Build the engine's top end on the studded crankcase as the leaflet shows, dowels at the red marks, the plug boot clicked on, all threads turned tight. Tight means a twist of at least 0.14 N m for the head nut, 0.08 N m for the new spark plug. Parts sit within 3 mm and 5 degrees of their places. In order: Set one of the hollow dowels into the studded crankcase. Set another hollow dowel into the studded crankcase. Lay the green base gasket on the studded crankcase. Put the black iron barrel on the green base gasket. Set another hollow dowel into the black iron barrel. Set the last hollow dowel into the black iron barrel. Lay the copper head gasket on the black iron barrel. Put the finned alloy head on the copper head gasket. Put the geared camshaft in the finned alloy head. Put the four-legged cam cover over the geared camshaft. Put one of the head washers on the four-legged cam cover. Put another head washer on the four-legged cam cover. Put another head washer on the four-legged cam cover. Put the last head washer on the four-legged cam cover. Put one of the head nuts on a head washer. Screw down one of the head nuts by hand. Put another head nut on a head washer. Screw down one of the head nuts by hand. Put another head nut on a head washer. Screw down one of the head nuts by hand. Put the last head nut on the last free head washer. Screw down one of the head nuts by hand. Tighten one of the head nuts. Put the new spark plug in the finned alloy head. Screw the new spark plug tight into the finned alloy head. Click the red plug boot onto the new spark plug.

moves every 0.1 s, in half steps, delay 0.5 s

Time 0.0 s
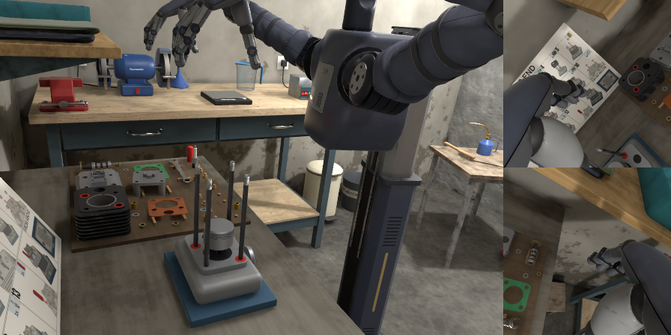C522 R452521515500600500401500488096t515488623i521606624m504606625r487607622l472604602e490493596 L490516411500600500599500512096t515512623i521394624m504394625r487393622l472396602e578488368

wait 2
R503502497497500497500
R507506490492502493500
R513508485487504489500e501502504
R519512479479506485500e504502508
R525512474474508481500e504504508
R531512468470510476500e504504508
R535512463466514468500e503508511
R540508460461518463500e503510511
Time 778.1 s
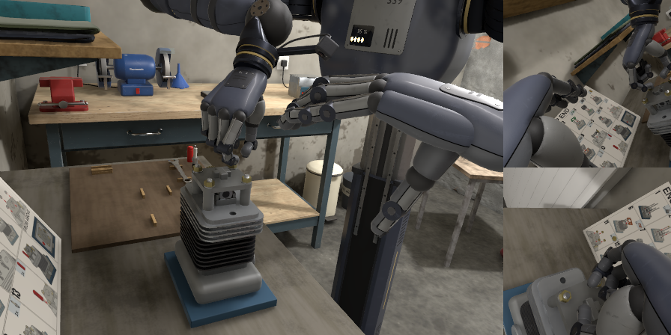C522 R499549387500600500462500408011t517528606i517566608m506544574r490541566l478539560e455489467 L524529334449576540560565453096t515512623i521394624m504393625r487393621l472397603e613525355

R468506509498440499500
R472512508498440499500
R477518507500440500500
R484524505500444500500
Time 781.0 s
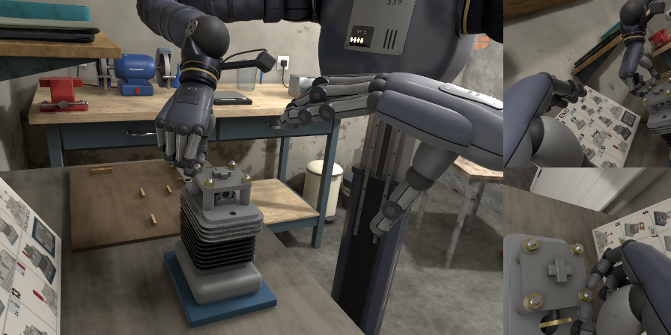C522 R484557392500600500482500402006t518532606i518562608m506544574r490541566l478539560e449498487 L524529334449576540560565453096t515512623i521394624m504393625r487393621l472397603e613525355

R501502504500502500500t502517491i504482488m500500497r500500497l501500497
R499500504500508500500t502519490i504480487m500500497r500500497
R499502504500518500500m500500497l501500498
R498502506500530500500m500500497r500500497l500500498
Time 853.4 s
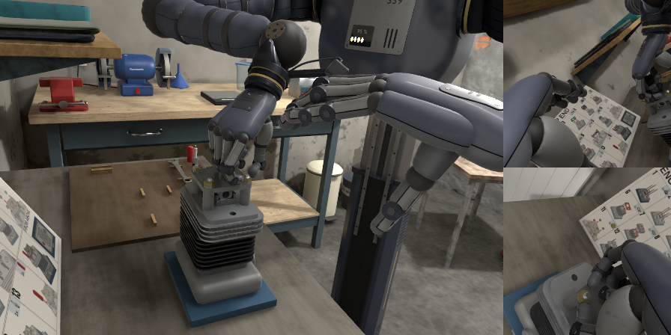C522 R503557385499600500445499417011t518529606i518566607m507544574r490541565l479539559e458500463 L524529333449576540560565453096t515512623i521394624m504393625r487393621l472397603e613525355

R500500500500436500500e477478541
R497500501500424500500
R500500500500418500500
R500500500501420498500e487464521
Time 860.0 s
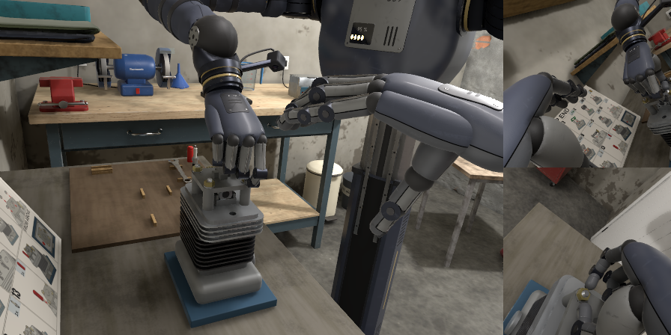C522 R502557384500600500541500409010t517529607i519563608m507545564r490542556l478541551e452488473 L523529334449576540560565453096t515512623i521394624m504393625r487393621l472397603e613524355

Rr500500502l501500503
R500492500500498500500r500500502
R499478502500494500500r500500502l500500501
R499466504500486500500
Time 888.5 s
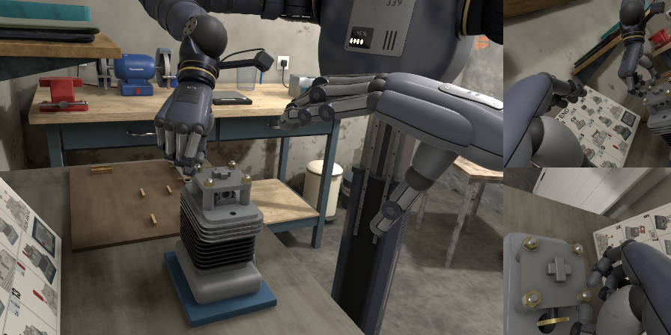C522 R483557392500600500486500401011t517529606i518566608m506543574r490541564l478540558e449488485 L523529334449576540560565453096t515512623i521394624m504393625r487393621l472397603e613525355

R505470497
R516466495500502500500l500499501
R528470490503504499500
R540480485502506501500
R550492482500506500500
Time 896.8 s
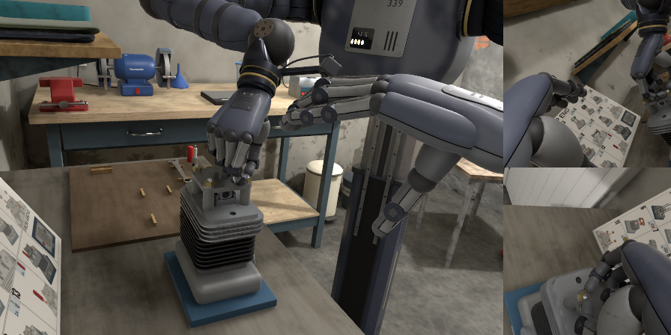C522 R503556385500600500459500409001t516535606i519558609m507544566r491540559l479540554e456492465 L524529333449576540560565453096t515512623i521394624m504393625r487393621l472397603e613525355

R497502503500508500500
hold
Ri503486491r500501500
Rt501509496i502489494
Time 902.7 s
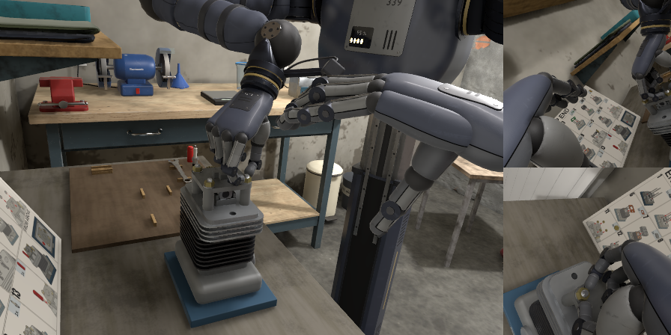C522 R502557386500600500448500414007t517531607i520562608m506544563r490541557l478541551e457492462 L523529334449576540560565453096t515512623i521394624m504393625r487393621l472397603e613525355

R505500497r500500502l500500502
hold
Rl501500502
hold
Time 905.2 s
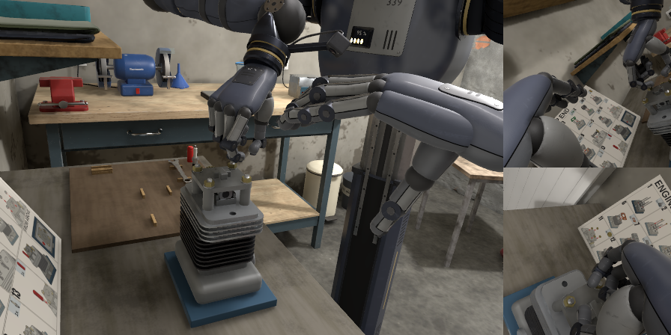C522 R503548385500600500448500414011t517528606i517566608m506543574r490540566l479539560e457488462 L524529334449576540560565453096t515512623i521394624m504393625r487393621l472397603e613525355

Rt498480500i501513499
Rt498490498i501506498
Rt498495499
hold
Ri500501500
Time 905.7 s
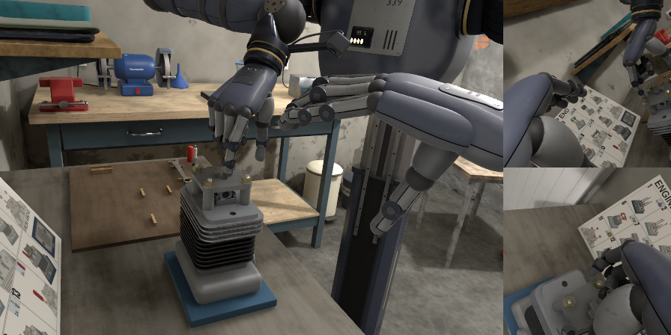C522 R503548385500600500448500414051t518503624i514596626m506543574r490540566l479539560e457488462 L524529334449576540560565453096t515512623i521394624m504393625r487393621l472397603e613525355

hold
hold
hold
hold
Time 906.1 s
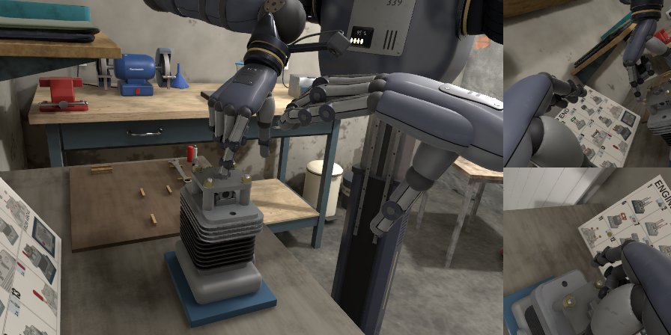C522 R503548385500600500448500414070t516489623i515604624m506543574r490540566l479539560e457488462 L524529334449576540560565453096t515512623i521394624m504393625r487393621l472397603e613525355

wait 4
R499498502t500503501i500497501
R492490512500492500500t500501501i500499501
R479482527500484500500t500503501i500497501e476482545
R465474546500474500500e468476576
R456472560501466498500t500505501i500497501e465476598
R455482570501462498500t500505502i500497501
R458496575500460500500t500515503i500487503m500500498r500500498l500500498
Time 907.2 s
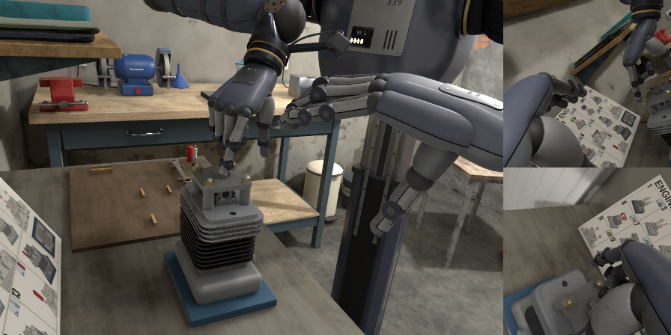C522 R503548385500600500449500414071t515488623i515605624m506543574r490540566l479539560e457488462 L524529334449576540560565453096t515512623i521394624m504393625r487393621l472397603e613525355

R463510577500462500500t500503500i500498500m500500501r499500500l501500500
R466518575500464500500t500499499m500500501r500500501l500500501
R470524576501464498500t500495498i500505498l500500501
R472526577501466498500t500503499i500500499
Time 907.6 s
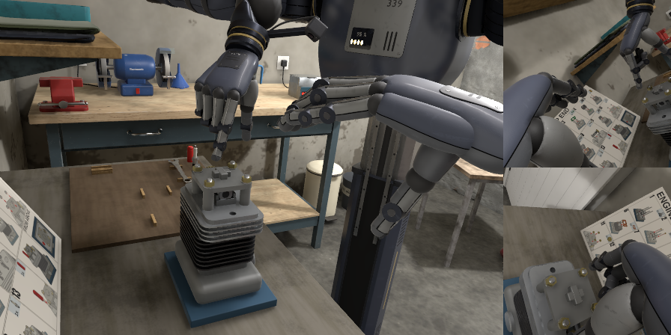C522 R497544392500600500462500408065t515491624i515600626m506543574r490540566l479539560e450484478 L524529333449576540560565453096t515512623i521394624m504393625r487393621l472397603e613525355

R474526578500466500500t500503499i500498499e516500597 Le498500499
R475528580500468500500t500506500i500493500
R475526580500470500500i499496500
R478526583502470501500t499505500i499495500
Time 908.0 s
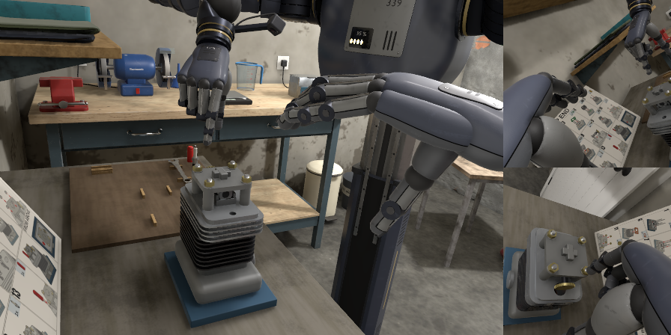C522 R488544411500600500493500400055t515499626i515595627m506543574r490540566l479539559e447484504 L523529334449576540560565453096t515512623i521394624m504393625r487393621l472397603e613525355

R480526584502472501500i500496500
R482526584502472501500t500507500i500492500
R482524584500474500500t500504500i500496500
R484524585500474500500t500507500i500496500
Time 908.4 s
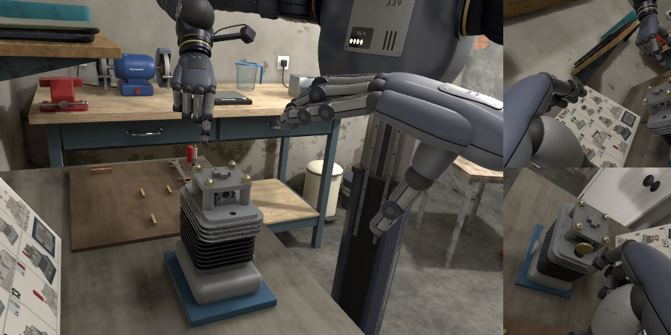C522 R482550428500600500518500402051t516501624i515593625m506543574r490540566l479539560e451485526 L523529334449576540560565453096t515512623i521394624m504393625r487393621l472397603e613525355

R485526588502474501500t500503500i500495500
R485528589502474501500t500507500
R484528591500476500500t500503500i500495500
R485528594500476500500t500506500i500495500
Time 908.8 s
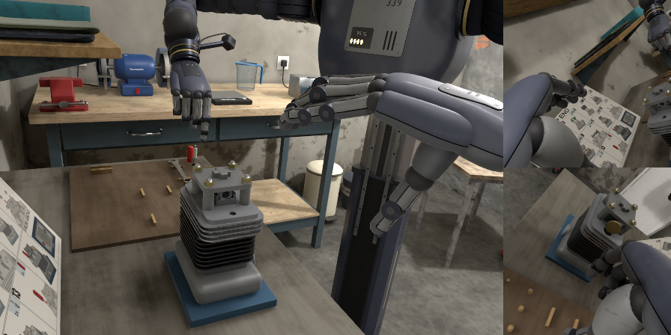C522 R478555444500600500536500407044t515506624i515587626m506543574r490540566l479539560e459487544 L523529334449576540560565453096t515512623i521394624m504393625r487393621l472397603e613525355

R485530594502476501500t500503500i500494500e548502540
R485532596502476501500t500504500i500494500e546508535
R487532596500476500500t500504500i500495500e542502532
R486532598500476500500t500504500i500494500e538496526
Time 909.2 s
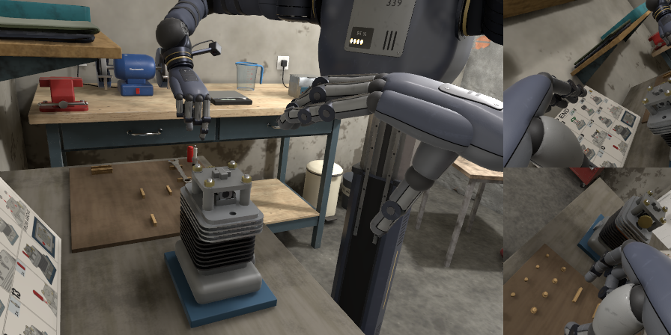C522 R474561465500600500555500416033t515513625i515579626m506543574r490540566l479539560e469488558 L524529334449576540560565453096t515512623i521394624m504393625r487393621l472397603e613525355

R486532598502478501500t500505500e533498521
R487532594502478501500t500505500i500496500
R490536579502482501500t500505500
R492538560503486499500t501506499i501493499m500500499r500500499l500500499
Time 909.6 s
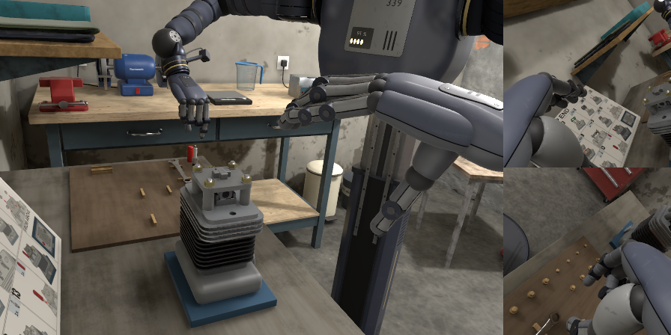C522 R472567484500600500567500426026t515518625i515574626m506543574r490540566l479539560e480488568 L524529334449576540560565453096t515512623i521394624m504393625r487393621l472397603e613525355

R494538534502492501500t501513497i502486496m500500497r500500497l500500497
R498534512t500501500i499500500m500501500r499500500l501500500
R499520502m500500501r500500501l500500501
R500506500m500500502
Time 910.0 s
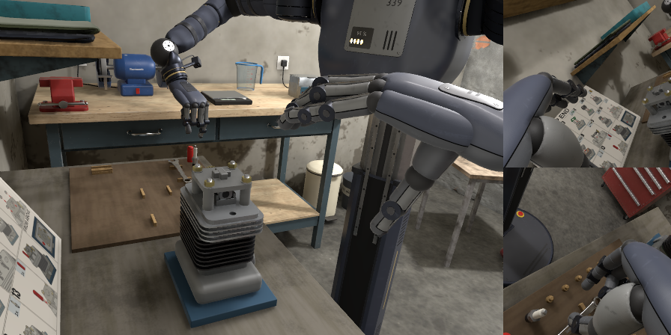C522 R469574505500600499579500438018t515523625i515568626m506543574r490540566l479539560e488488573 L524529334449576540560565453096t515512623i521394624m504393625r487393621l472397603e613525355

R500500500500500500500i500503500
hold
R501502498i500501500
R502508492
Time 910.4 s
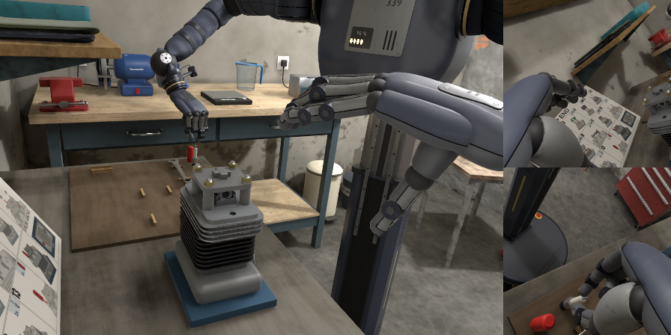C522 R467583516500600500584500445002t516533623i516558624m506543572r490540564l479539558e487488572 L523529334449576540560565453096t515512623i521394624m504393625r487393621l472397603e613525355

R502514488
R502518486
R502520486
R502518488
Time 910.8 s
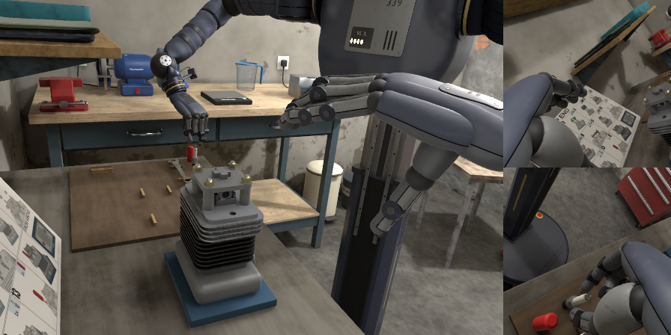C522 R467583516500600500584500445011t515528624i515565625m506543574r490540566l478539559e486488572 L524529334449576540560565453096t515512623i521394624m504393625r487393621l472397603e613525355

R502514492e481494488
R501508496
hold
hold
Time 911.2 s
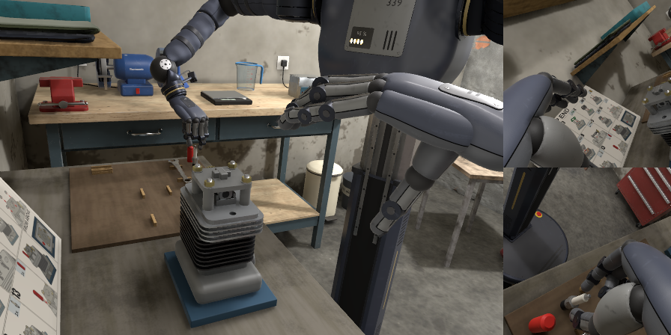C522 R468586514500600500584500445012t515528624i515566625m506543574r490540566l478539559e483488570 L524529334449576540560565453096t515512623i521394624m504393625r487393621l472397603e613525355

Rt500505500i500496500
Ri500495500
Rt500505500i500495500
Rt500505500i501495500
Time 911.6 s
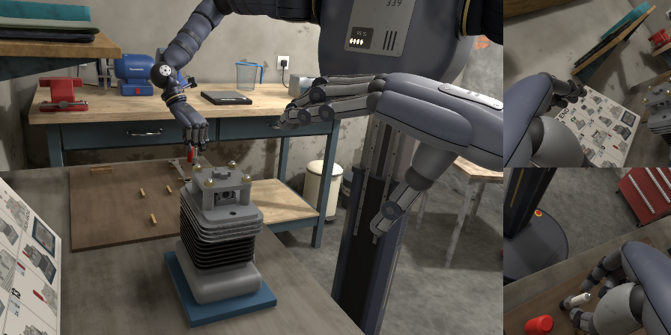C522 R468589512500600500584500445012t515528624i515566625m506543574r490540566l478539559e480487567 L523529334449576540560565453096t515512623i521394624m504393625r487393621l472397603e613525355

Rt500504500i501495500
Rt500505500i501495500
Rt500503500i500499500
Rt500505498i500494498m500500499r500500499
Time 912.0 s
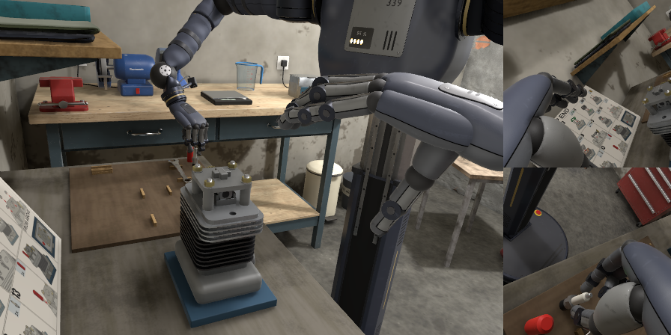C522 R468589512500600500584500445006t515532624i515562626m506543574r490540566l478539559e480487567 L524529334449576540560565453096t515512623i521394624m504393625r487393621l472397603e613525355

Rt501510496i502489496m500500497r500500497l501500497
Rt501514495i502485494
Rm500500497r500500497
Ri502486495m500500497r500500497l501501498
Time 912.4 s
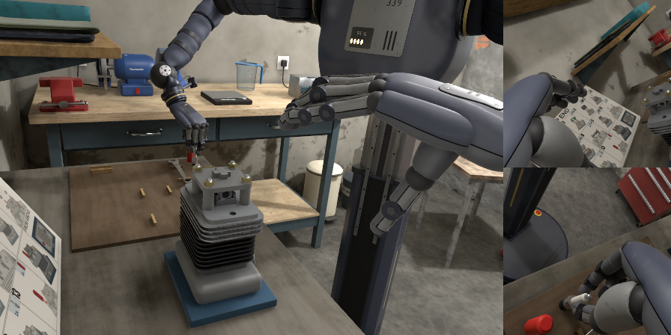C522 R468589512500600500584500445000t515536625i516558626m506543574r490540566l478539559e480487567 L524529334449576540560565453096t515512623i521394624m504393625r487393621l472397603e613525355

Rt502514495m500500497l501501498
Rm500500497r500500497l500500498
Rm500500497r500500497l500500498
R500496500
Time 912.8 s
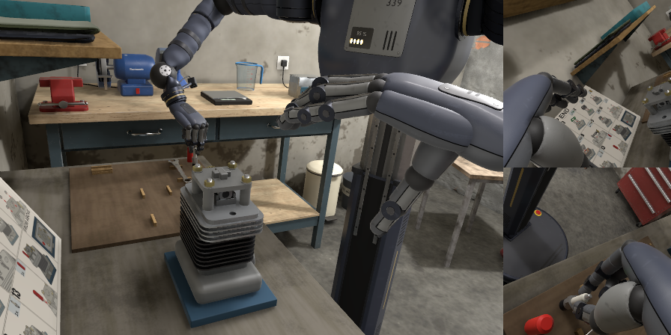C522 R468589512500600500584500445000t515537624i516557625m506544572r490540564l479539557e480487567 L523529334449576540560565453096t515512623i521394624m504393625r487393621l472397603e613525355

R501484498m500500497r499501498l500501498
R501470496
R502464482500506500500m500500497r500501498l500501498
R504464461500512500500
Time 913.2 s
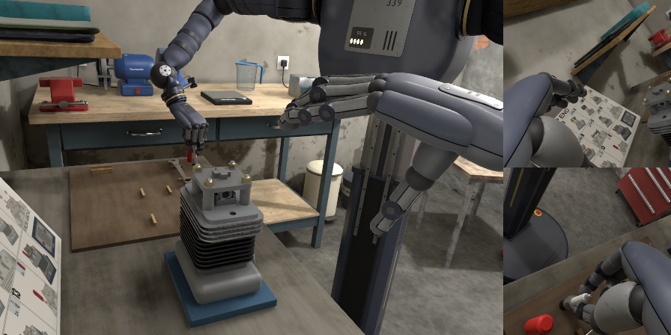C522 R468589512500600500584500445000t515537624i516557625m506544568r491540560l479540555e480487567 L524529334449576540560565453096t515512623i521394624m504393625r487393621l472397603e613525355

R505464437500520500500
R505462416500526500500m500501499r499502499l500501499
R505460405500528500500
R506458401500530500500
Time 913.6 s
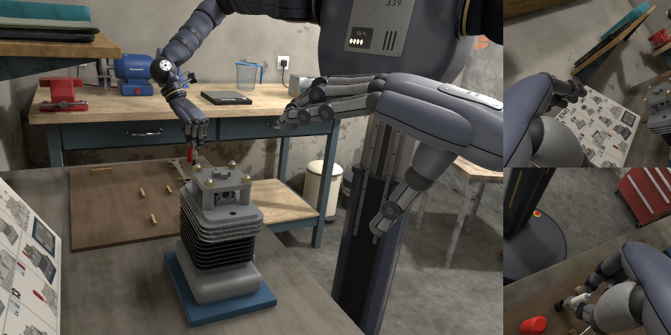C522 R468585511500600500583500445000t515537624i516557625m507544565r490541558l479541552e482487569 L523529334449576540560565453096t515512623i521394624m504393625r487393621l472397603e613525355

R508456402498530499500
R510456402498532499500
R510458400500532500500
R512458401500532500500
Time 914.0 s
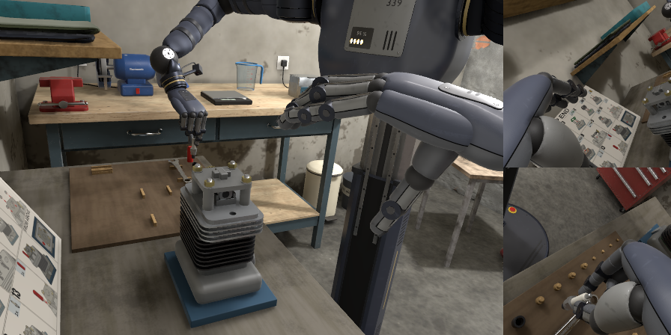C522 R469577496500600501573500432000t515537624i516557625m507545563r490542556l478542551e481487568 L523529334449576540560565453096t515512623i521394624m504393625r487393621l472397603e613525355

R514458402498534499500
R516458400497534501500
R518458401499534502500
R520460402500534500500
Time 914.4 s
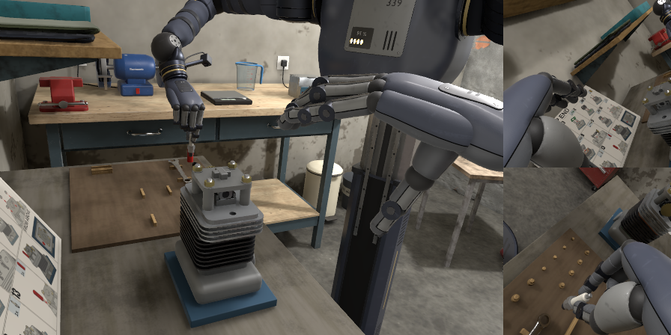C522 R470568475500600501556500417000t515537624i516557625m507545563r490543556l478542551e474487563 L524529334449576540560565453096t515512623i521394624m504393625r487393621l472397603e613525355

R522460402498536499500e449492415
R522460402498538499500e453486403
R524460403500538500500
R526460403500538500500
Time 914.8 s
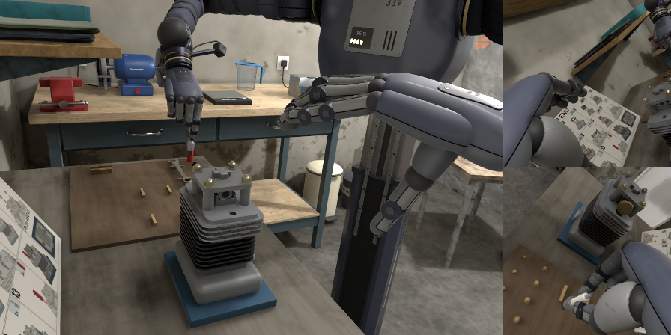C522 R473559453500600500534501406000t515537624i516557625m507545563r490543556l478542551e465488552 L523529334449576540560565453096t515512623i521394624m504393625r487393621l472397603e613525355

R529460402498538499500
R529462402498540499500
R530462405500540500500
R534460406500540500500e506476366
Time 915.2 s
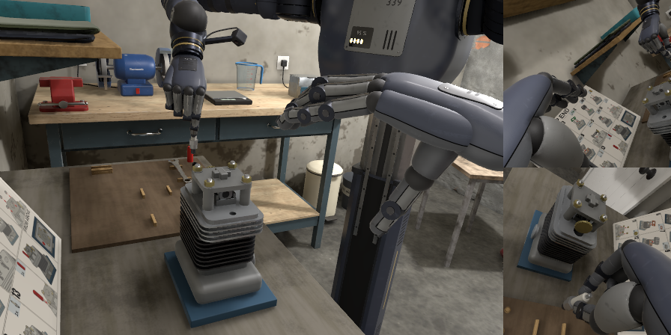C522 R478550431500600500508500400000t515537624i516557625m507545563r490543556l478542551e453487533 L523529334449576540560565453096t515512623i521394624m504393625r487393621l472397603e613525355

R534462410500540500500e517474371
R533466416499538502500e527478381
R530470424499536502500e533478393
R528476429500536500500
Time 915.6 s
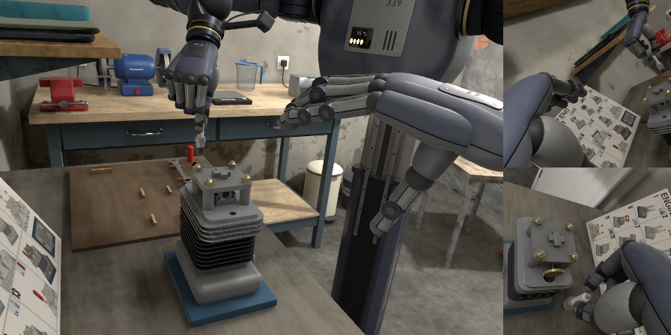C522 R484542410500600500480500402000t515537624i516557625m507545563r490543556l478542551e447485507 L523529334449576540560564453096t515512623i521394624m504393625r487393621l472397603e613525355

R530482430500538500500
R529494434499540502500
R525520453499540502500
R521548479498538499500
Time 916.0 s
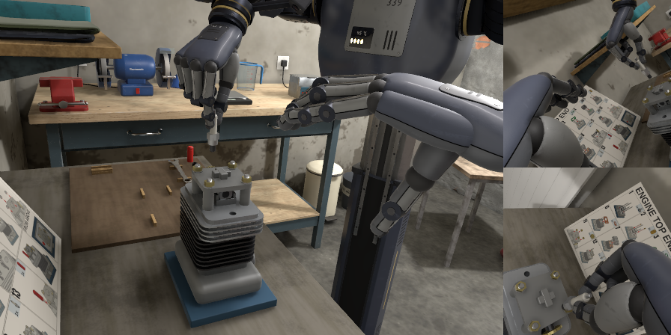C522 R491534390500600500452500412000t515537624i516557625m507545563r490543556l478542551e450480479 L524529333449576540560565453096t515512623i521394624m504393625r487393621l472397603e613525355

R512570502498532499500e523532467
R504578514499524502500
R502564513
R501542504500504500500
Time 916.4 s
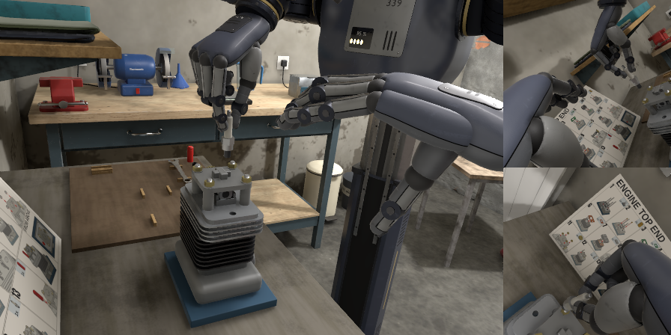C522 R497532376500600501429501430000t515537624i516557625m507545563r490543556l478542551e460478457 L524529334449576540560565453096t515512623i521394624m504393625r487393621l472397603e613525355

R502522501
hold
hold
hold
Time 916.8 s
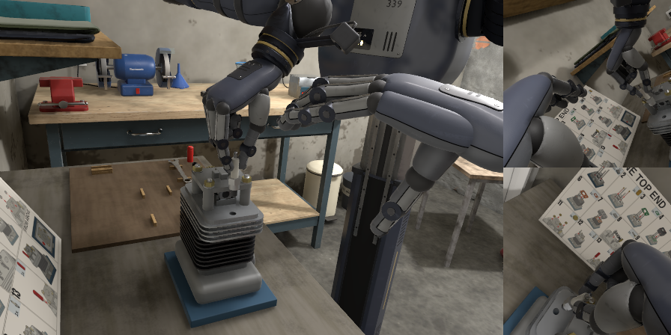C522 R499546376500600500415500447000t515537624i516557625m507545563r490543556l478542551e466484449 L523529334449576540560565453096t515512623i521394624m504393625r487393621l472397603e613526355

hold
hold
R499502502497500501500
R501504503494500505500
R501508503
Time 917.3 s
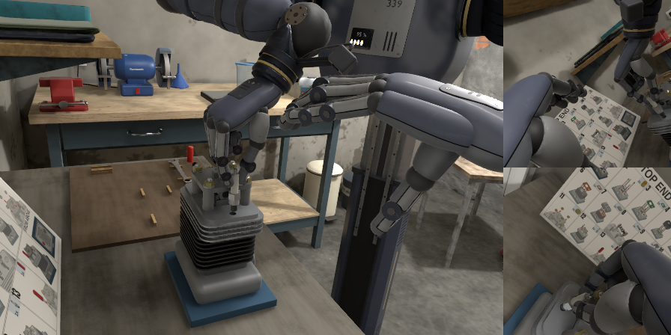C522 R499551376500600500415500447000t515537624i516557625m507545563r490543556l478542551e467488448 L524529333449576540560565453096t515512623i521394624m504393625r487393621l472397603e613526355

R501508503
R499508502499500502500
R500508500
hold
hold
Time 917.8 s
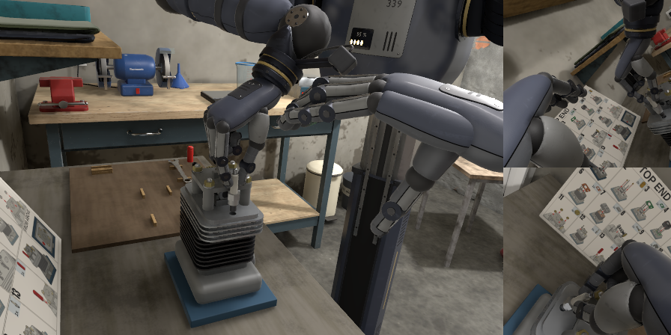C522 R499551376499600498415498447000t515537624i516557625m507545563r490543556l478542551e466488448 L524529333449576540560565453096t515512623i521394624m504393625r487393621l472397603e613526355

hold
R499504502
R499508502
hold
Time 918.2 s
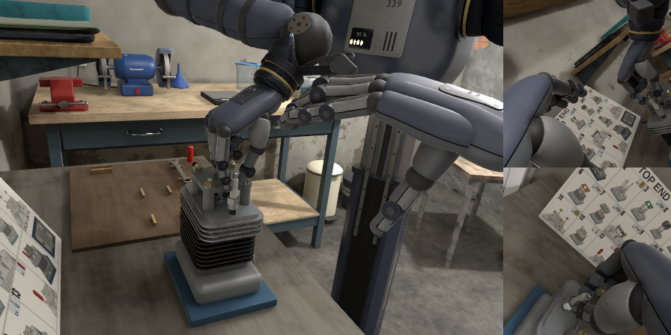C522 R499553376497600498415496447000t515537624i516557625m507545563r490543556l478542551e467489448 L524529334449576540560565453096t515512623i521394624m504393625r487393621l472397603e613526355

hold
hold
Rt501507498i501493497
R500500500t500501500i500499500
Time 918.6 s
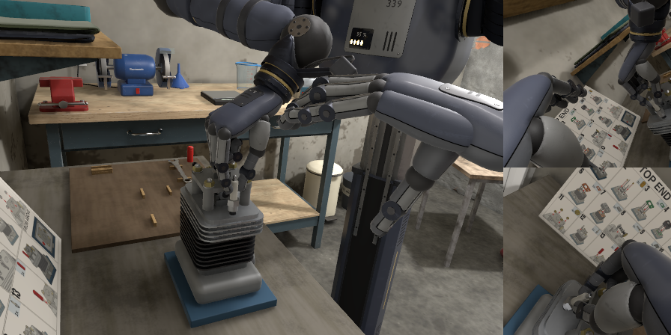C522 R499554376497600498415496447000t515537624i516557625m507545563r490543556l478542551e467490448 L524529334449576540560565453096t515512623i521394624m504393625r487393621l472397603e613526355

Rt500498500i500501500
Rt500497500i500503500
Rt500496500i499504500
Rt500495500i499506500m500500502r500499502l500499501
Ri499504500m500500504r501497503l501497503
Rm500499507r500498506l500499504
Rm500499504r500499504l500499503
Rm500498505r500500503l501499506
